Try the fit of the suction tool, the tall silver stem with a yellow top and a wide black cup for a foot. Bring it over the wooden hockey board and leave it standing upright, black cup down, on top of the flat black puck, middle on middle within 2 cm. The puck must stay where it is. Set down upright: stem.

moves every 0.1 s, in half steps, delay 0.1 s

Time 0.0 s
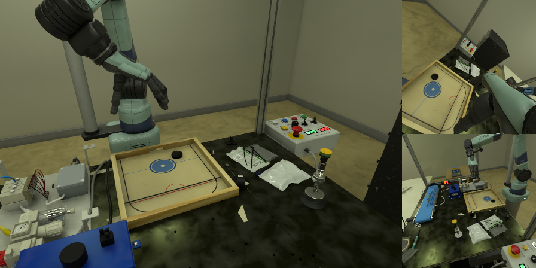C527 R462551390500600500592500539096t515488623i521606624m504606625r487607622l472604602e429478468

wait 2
Ri501500500r500489501l500498501
Ri502500500m501500500r500458494l502476507
Rm502500500r502436467l506446496
Rm502500500r503447447l507438468
Ri501500500r502475452l504460454
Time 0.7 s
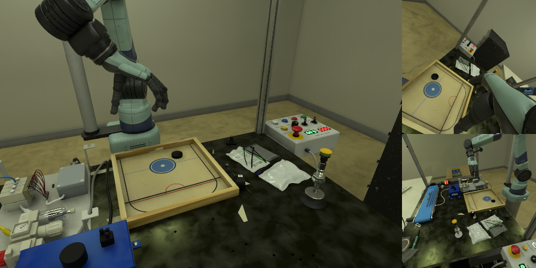C527 R462551390500600500592500539096t515488623i523605624m505606625r488565615l474579609e429478468

hold
Rl501500485
Rt500501500i500499500m500499500r500500498l501500494
R513502499500504500500t500512501i500485501m500488500l501500496
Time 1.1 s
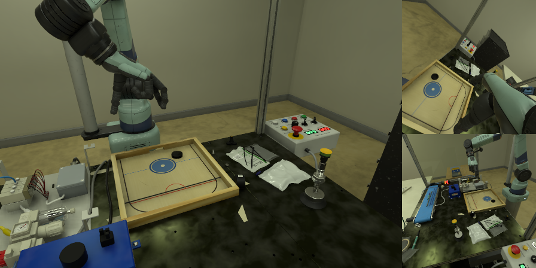C527 R462551390500600500592500539096t515488623i524605624m506606625r490540567l478539563e429478468

R534504497500508500500
R566506492500516500500t500514501i500487500m500488500r500500499
R594508487500524500500t500512500i500489500m500488500
R619510485500530500500t500513500i500488500m500488500
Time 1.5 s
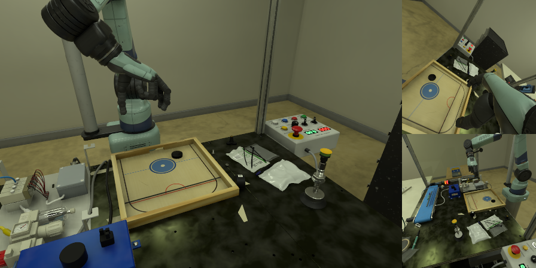C527 R468551389500600500594500533075t515502624i524590625m506593625r490540566l479539560e430478468

R633512482500534500500t500513500i500489500m500488500
R642514484498536499500t500505500i500495500m500495500
R643514482498538499500t500503500i500498500m500495500
R645512483498538499500t500498500m500499500
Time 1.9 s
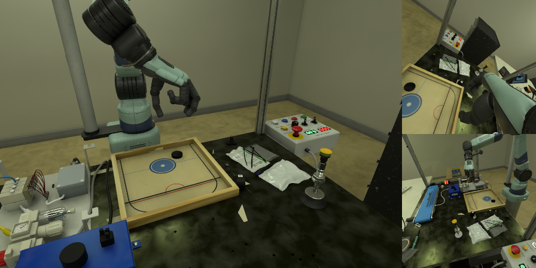C527 R490554387500600501599500515051t515514624i524578625m506581625r490540566l479539560e436479466

R644512480498538499500t500507499i500495499m500496499r500500499l500500499
R644512480498538499500t499500500i500499500m500499500r500501500l501500500
R644512480498538499500t500510499i500495500m500495499r500500499l500500499
R646514481498538499500t500499500i500502500m500499500r500500501l500500501
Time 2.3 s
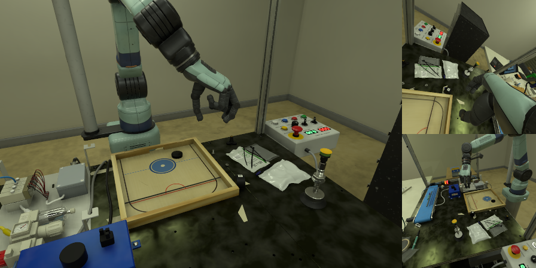C527 R514556384500600501600501493046t515516624i524576625m506578625r490540566l479539559e444482463

R646514481498538499500i500502500
R646514481498538499500
R644512480498538499500
R643514482498538499500
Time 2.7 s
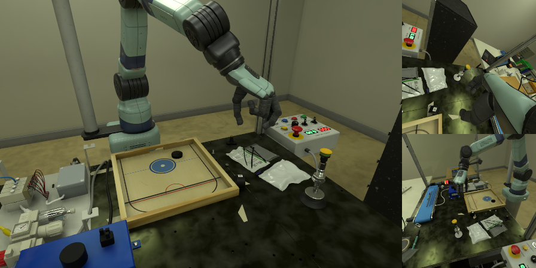C527 R538558381500600501596501472046t515516624i524577625m506577625r490540566l478539560e457487460

R643514482498538499500
R641520482498536499500
R631526483497534501500
R611532486497530501500
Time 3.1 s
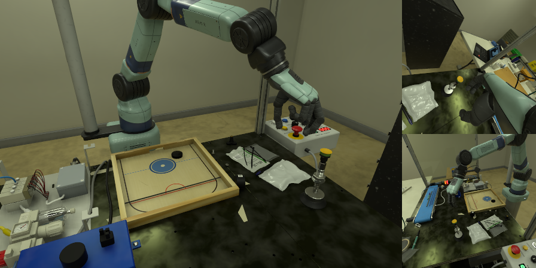C527 R561561378500600501588501452046t515516624i524577625m506577625r490540566l478539560e475496458

R587536489497524501500
R561532493498518499500
R535524495
R517514497498506499500
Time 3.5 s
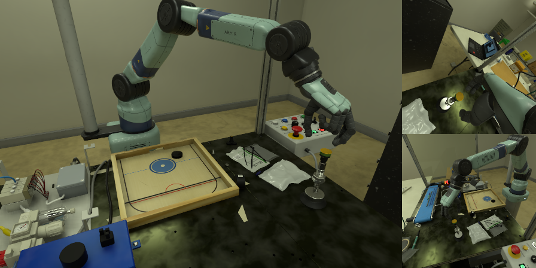C527 R575566376500600500581501441046t515516624i524577625m506577625r490540566l478539560e485505458

hold
hold
hold
R503508499
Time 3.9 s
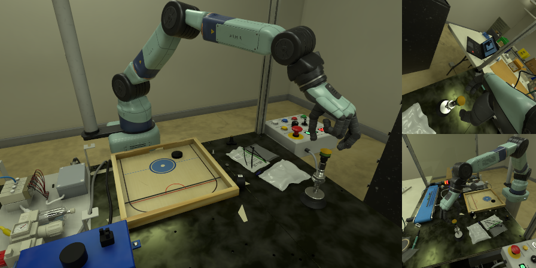C527 R576568376500600500580500440046t515516624i524577625m506577625r490540566l478539560e486505458

R506518499
R507532500
R507540500t500505500i500495500m500496500
R506542502
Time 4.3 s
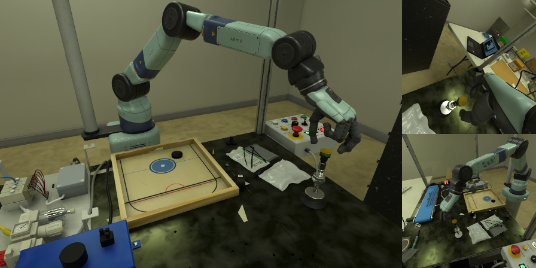C527 R577571376500600500580500440046t515516624i524577625m506577625r490540566l478539560e486506458

R504536501m500496500
R502528501t500503500i500496500m500496500
R500520500t500503500i500496500m500496500
Rt500503500i500496500m500496500
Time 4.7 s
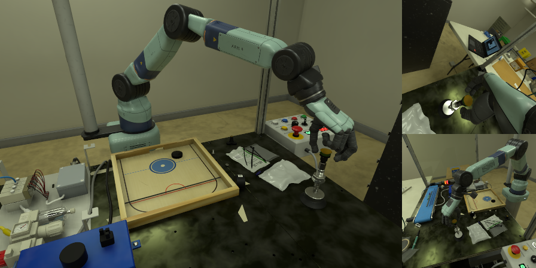C527 R578576376500600500580500439036t515521624i524571625m506572625r490540566l478539560e488508457

Rt500503500i500496500m500496500
Rt500503500i500496500m500496500
Rt500503500i500496500m500496500
Rt500503500i500496500m500496500
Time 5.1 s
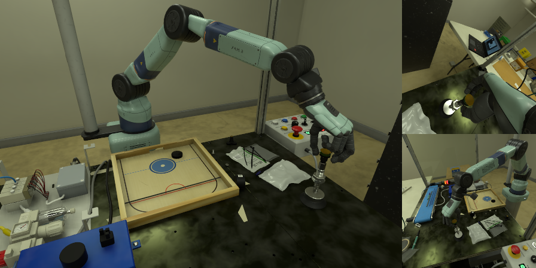C527 R578578376500600500580500440027t515525624i524566625m506567625r490540566l478539560e488508457

Rt500503500i500496500m500496500
Rt500504500i500496500m500496500
Rt500499500i500495500m500496500
Ri500495500m500496500
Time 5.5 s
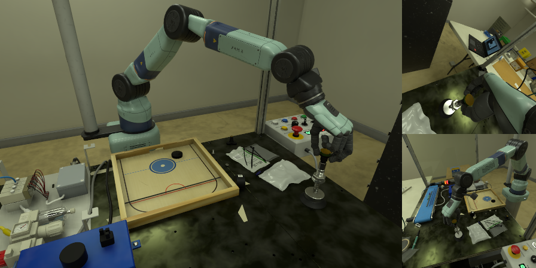C527 R578577376500600500580500440021t515527624i524562625m506562625r490540566l478539560e488508457

Rt500503500i500499500m500499500
R500496500t501512498i499498499m500498499r500500498l501500498
R500486500t501519496i499496498m500496498r500500497l501500497
R500470500t501518494i499493497m500493496
